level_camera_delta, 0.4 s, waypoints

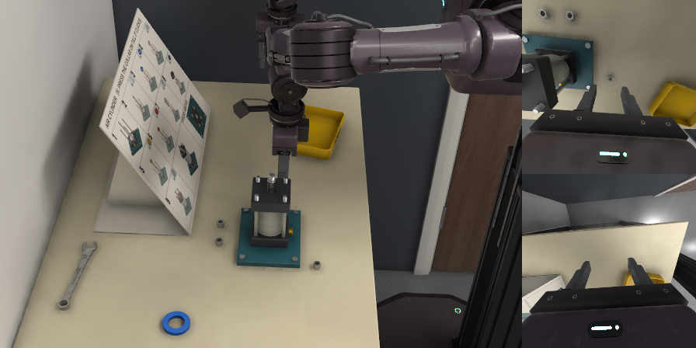R 61 1049 1631, 0 100 0, 100 0 -4, 69. L 63 1057 1261, -1 100 0, 5 0 100, 45. Base. Camera 1995, 1 65 76, 100 -2 0

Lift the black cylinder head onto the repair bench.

R500500500 L490410470500499500542 B500500500
